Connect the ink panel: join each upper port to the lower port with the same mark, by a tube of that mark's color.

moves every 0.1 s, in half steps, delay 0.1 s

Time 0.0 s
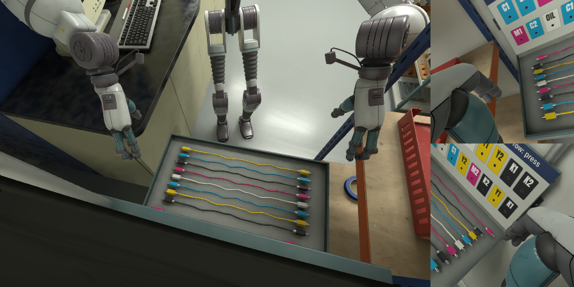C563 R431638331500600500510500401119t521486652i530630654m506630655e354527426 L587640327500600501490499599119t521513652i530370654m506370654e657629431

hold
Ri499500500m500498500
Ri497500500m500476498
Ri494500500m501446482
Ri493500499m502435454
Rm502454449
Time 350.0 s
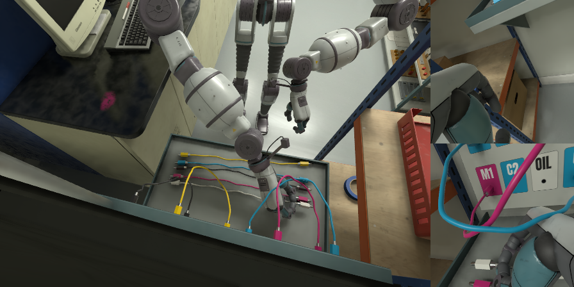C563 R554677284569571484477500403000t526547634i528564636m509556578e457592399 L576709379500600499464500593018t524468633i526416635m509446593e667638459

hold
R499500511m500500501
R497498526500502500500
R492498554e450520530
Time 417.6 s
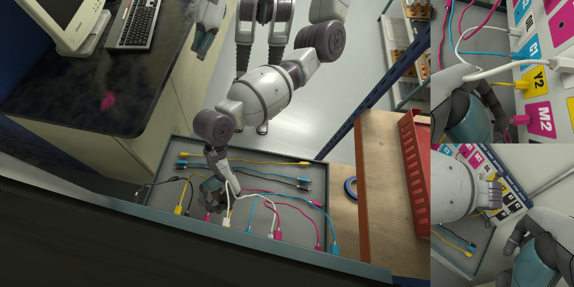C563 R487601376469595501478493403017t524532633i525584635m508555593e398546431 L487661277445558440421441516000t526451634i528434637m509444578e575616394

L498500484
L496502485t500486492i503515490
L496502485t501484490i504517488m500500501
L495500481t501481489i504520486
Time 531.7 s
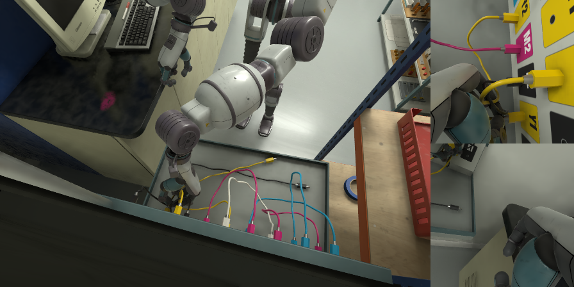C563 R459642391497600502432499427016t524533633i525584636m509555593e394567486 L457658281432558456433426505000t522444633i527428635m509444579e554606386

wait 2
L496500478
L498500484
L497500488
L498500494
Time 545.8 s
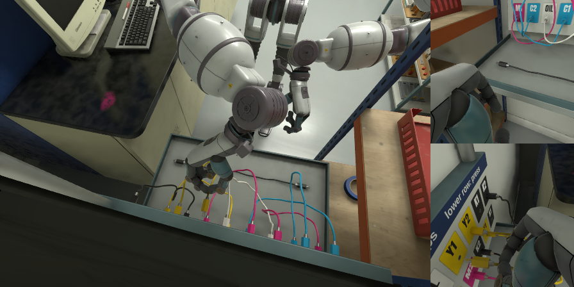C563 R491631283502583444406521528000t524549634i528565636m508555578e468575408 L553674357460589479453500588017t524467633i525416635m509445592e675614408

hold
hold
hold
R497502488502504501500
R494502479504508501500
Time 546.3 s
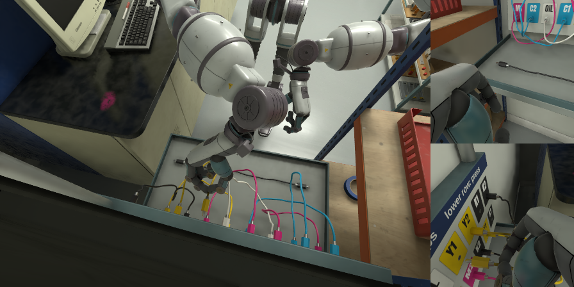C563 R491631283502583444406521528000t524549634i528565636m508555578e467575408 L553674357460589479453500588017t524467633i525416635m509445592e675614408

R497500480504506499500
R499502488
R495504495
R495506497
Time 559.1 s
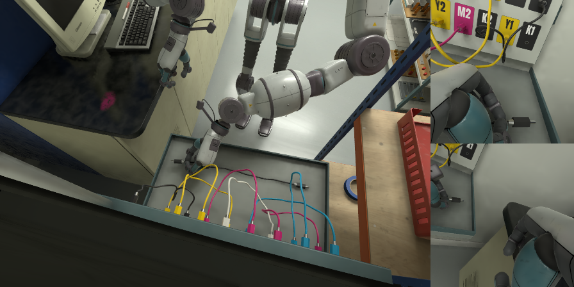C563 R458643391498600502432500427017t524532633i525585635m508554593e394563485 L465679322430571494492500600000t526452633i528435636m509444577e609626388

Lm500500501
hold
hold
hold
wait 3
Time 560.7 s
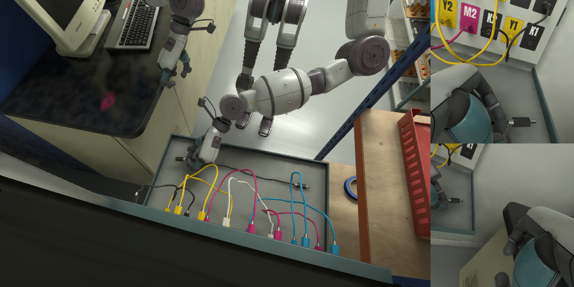C563 R458643391498600503432500427017t524532633i525585635m508554593e394563485 L467678325428569493487497599000t526452633i528435636m509444578e611628390

L504476530519472516500t501484491i504517488
L488472518521470515500t501481489i504519486
L480476512521470515500t502479487i505521484
L477472508521470515500t502477486i505523482
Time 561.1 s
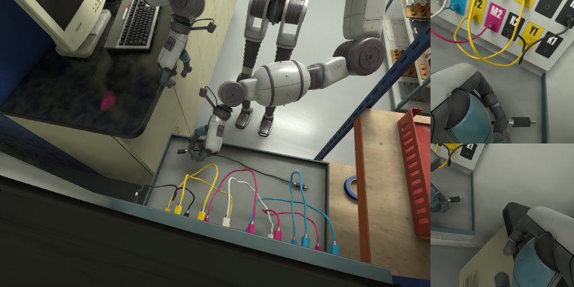C563 R458643391498600502432500427017t524532633i525585635m508554593e394563485 L468673331423563486469482593000t526452633i528435636m509444578e611633396

L479472508521468515500t503475484i506525480e454518523
L477470508519468516500e452516522
L477472508519468516500e449516525
L478476504521470515500e447516525
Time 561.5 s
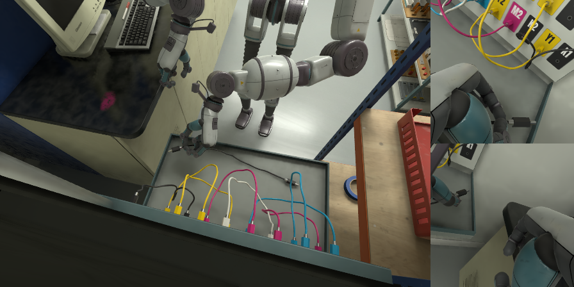C563 R458643391498600502432500427017t524532633i525585635m508554593e394563485 L464666332420556477453465581000t526452633i528435636m509444578e602638401

L476474496519470516500e443510520
L474478482519470516500e440504515
L473484462519470516500e432494508
L471490442519470516500t502477486i505523482e427484499
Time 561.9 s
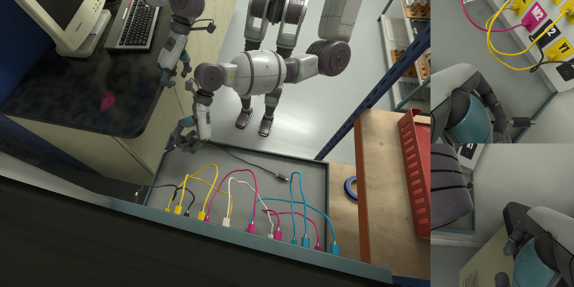C563 R458643391498600503432500427017t524532633i525585635m508554593e394563485 L459661331420550468442448563000t526452633i528435636m509444578e591640405

L470496427519468516500t503475484i506525480e421476493
L468500422521468515500e418468489
L467496418521468515500e417460484
L469494419519470516500e420452481
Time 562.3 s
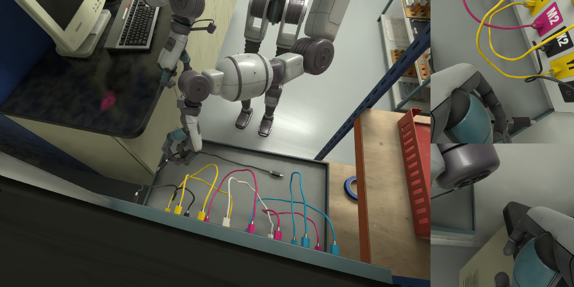C563 R458644391498600503432500427017t524532633i525585635m508554593e394563485 L453660316423547457437434541000t526452633i528435636m509444578e575636404

L472500427516474514500e435444468
L475498432513478511500e454434453
L483496438510484508500e467434449
L491500451507490504500e479446460
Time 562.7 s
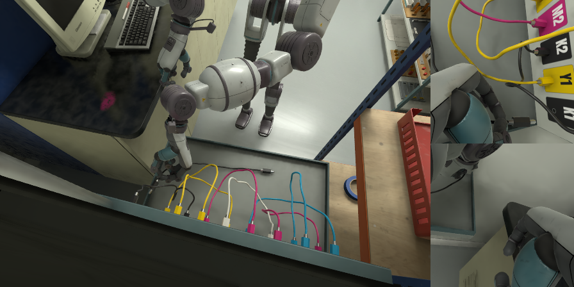C563 R458643391498600502432500427017t524532633i525585635m508554593e394563485 L447659300427544448439423520000t526452633i528435636m509444578e561624398

L495498466503494503500e488462470
L497498482e493476481
Li506524481e498490492
L499498498502500499500t502479487i505521484m500500499
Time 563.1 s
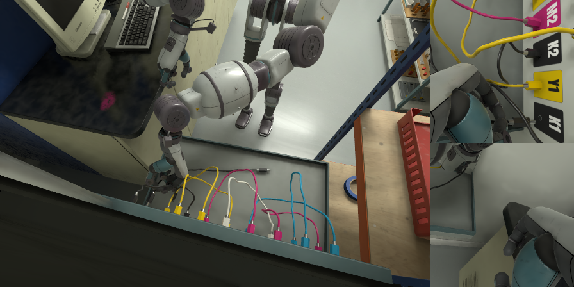C563 R458644391498600503432500427017t524532633i525585635m508554593e394563485 L446660292429544446440421514000t526452633i528435636m509444578e558615391

Lt501483490i504518487m500499497
Lt500487493i503515490
Lt500488494i503513491m500500499
Lm500501502
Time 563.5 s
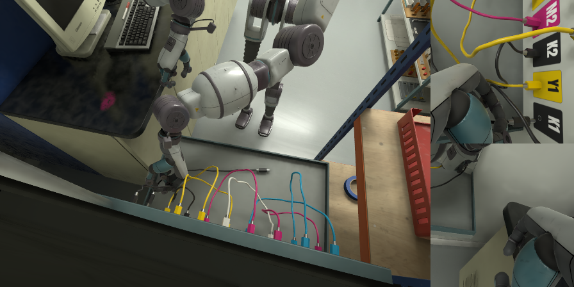C563 R458643391498600503432500427017t524532633i525585635m508554593e394563485 L445659292429545446440421514000t526452633i528435636m509443576e558615391

hold
hold
hold
hold
L497500490510496497500e484474486
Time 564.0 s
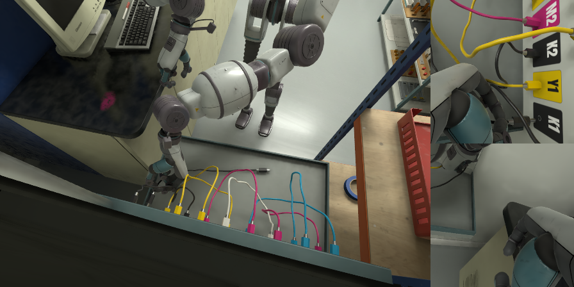C563 R458643391498600502432500427017t524532633i525585635m508554593e394563485 L445659292429545446440421514000t526452633i528435636m509444578e558615391

L495498483517492495500e470448473
L493494483513492496500t500487493i503515490m500500501e473450476
L497500490t501484491i504517488e486472487
L499506496t501481489i504519486e494488493
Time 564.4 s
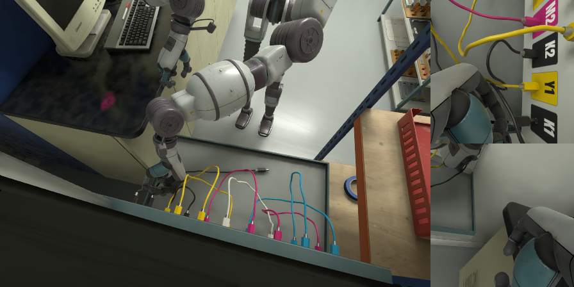C563 R458643391498600502432500427017t524532633i525585635m508554593e394563485 L445659290432550447438422505000t526452633i528435636m509444578e554607388

L496502495t501485492i504516489m500500499
L496504495t500488494i503514491
L496506495
L496504495
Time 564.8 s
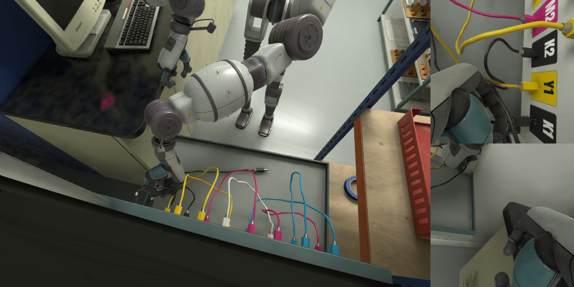C563 R458643391498600502432500427017t524532633i525585635m508554593e394563485 L444660289432551447438422504000t526452633i528435636m509444578e552605387

L498500494m500500501
hold
hold
hold
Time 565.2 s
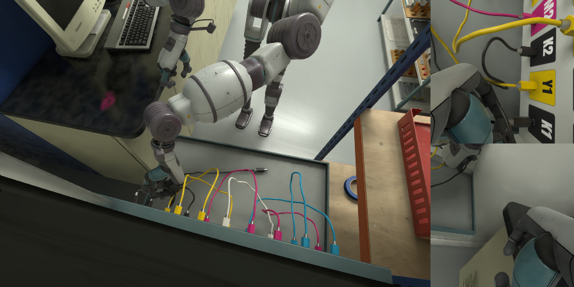C563 R458643391498600502432500427017t524532633i525585635m508554593e394563485 L444661288432551447438422504000t526452633i528435637m509444578e551604387

hold
hold
L499500496
L498500492
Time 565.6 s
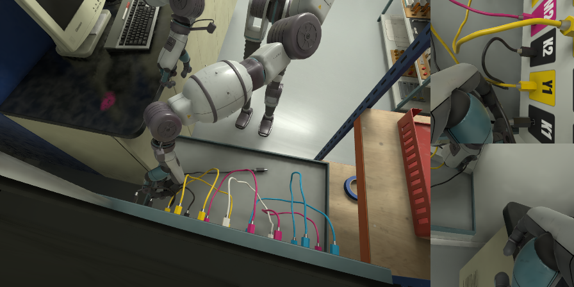C563 R458643391498600502432500427017t524532633i525585635m508554593e394563485 L444661288432551447438422504000t526452633i528435637m509444578e551604387

L494500487
L496500485
L496500485t501485492i504516489
L495504483t501483490i504518487
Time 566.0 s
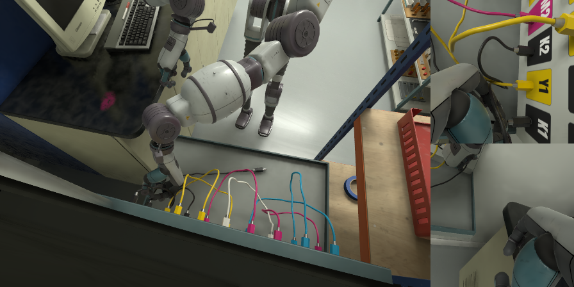C563 R458643391498600502432500427017t524532633i525585635m508554593e394563485 L443660286432551447438422505000t526452633i528435636m509444578e549602387

L495506481t502480488i505520485
L494504479t502478487i505523483
L496504476t503476485i506525481
L495504474t503475484i506525480
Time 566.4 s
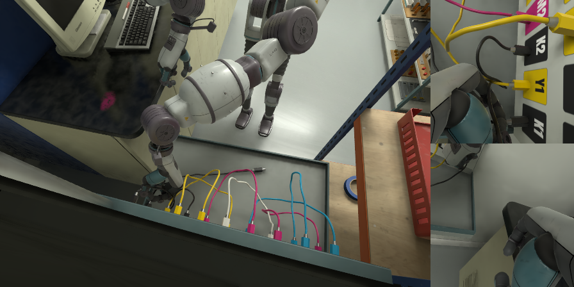C563 R458643391498600502432500427017t524532633i525585635m508554593e394563485 L443660285432551447438422504000t526452633i528435636m509444578e547600387

L494504471
R498504494500500500500 L494504471
L494504471502502499500i506526481
L494506471
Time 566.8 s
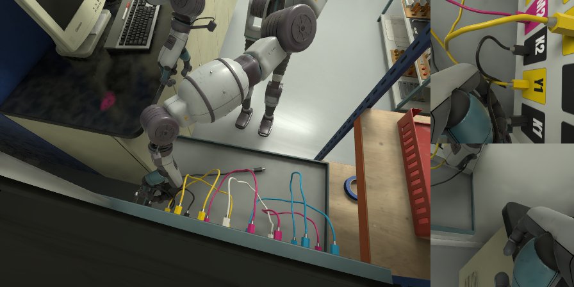C563 R458643392497600502432500427017t524532633i525585635m508554593e394563485 L443660285433550446438422504000t526451632i528434635m509444579e546600387

hold
hold
L496506472
L496506478
L498506484
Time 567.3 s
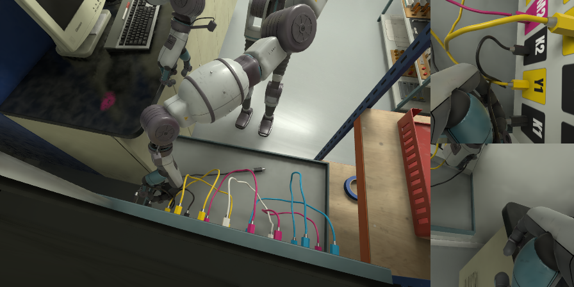C563 R458643391497600502432499427017t524532633i525585635m508554593e394563485 L443660285432550446438422504000t526451632i528435635m509444579e546600387

L499506488
L500506494
L502506499
L501506504
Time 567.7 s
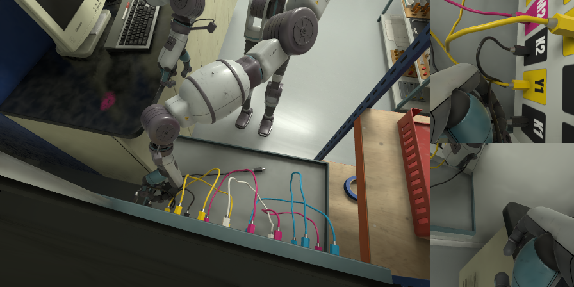C563 R458643391498600502432500427017t524532633i525585635m508554593e394563485 L443660285432551447438422505000t526452632i528435636m509444579e548601387

L502506506
L502506506
hold
hold
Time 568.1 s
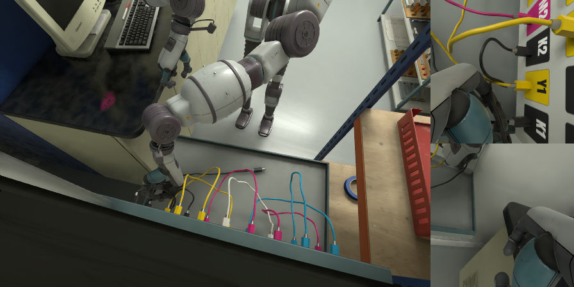C563 R458644391498600502432500427017t524532633i525585635m508554593e394563485 L443660286432551447438422505000t526452633i528436636m509444579e549603387

L498506501
Lt502484490i504515487m500501503e502494493
L500506500t499501497i500496496m500500507
L499506498t499514502i498482499m500501512e504492491
Lt498517503i497480500e503494495
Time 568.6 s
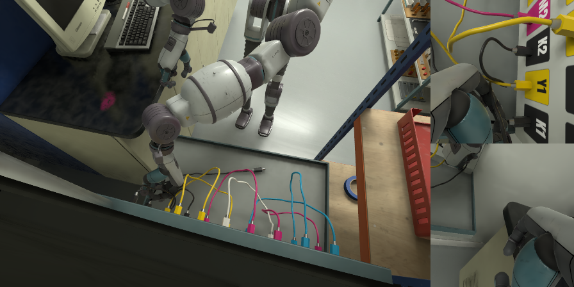C563 R458644391498600502432500427017t524532633i525585635m508554593e394563485 L443660286432551447438422505000t526453632i528434635m509444582e549602386

Lt498517502i497481501
Lt499506499i498489500m499500503
Lt500500499i499494500
Li500498500m500501502
